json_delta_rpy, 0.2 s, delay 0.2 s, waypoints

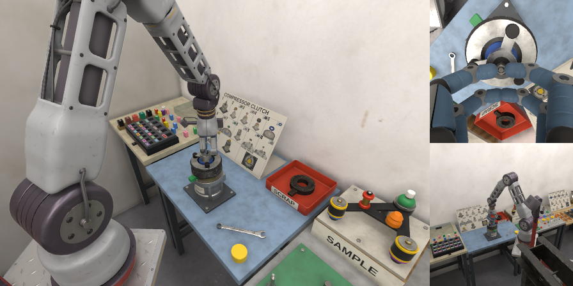R 656 -220 209, 0 0 -100, 100 4 0, 7, tips 18 -12 130, 18 12 131, -18 5 129, -18 -5 129. Base. Camera -16 -313 709, 82 9 -56, 7 -100 -6

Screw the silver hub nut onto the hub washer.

{"arm": {"position": {"x": -9.2, "y": 1.9, "z": -1.0}, "rotation": {"roll": 0.2, "pitch": 0.1, "yaw": -30.0}, "grip": 0.00, "thumb": {"thumb_x": 0.1, "thumb_y": 8.2, "thumb_z": -4.9}, "index": {"index_x": 0.0, "index_y": -15.2, "index_z": -8.5}, "middle": {"middle_x": 0.0, "middle_y": -11.5, "middle_z": -7.8}, "ring": {"ring_x": 0.0, "ring_y": 12.1, "ring_z": -7.2}}, "base": {"forward": -0.2, "left": -0.2, "turn_left": 0.0}}
